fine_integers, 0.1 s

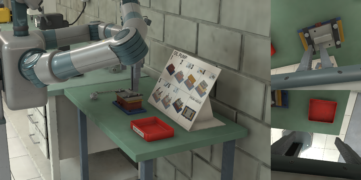R 428 -282 280, 0 0 -100, 0 -100 0, 128. L 569 -18 109, 0 0 -100, 12 99 0, 21. Camera -258 -1834 756, 40 86 -31, 91 -42 0
42837,-28233,28024,-31407,8,35,12800,56919,-1755,10939,-1943,-31353,-46,2098

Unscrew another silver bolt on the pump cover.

42827,-28200,28047,-31414,5,22,12800,57668,-2841,10789,-11006,-29377,78,2097
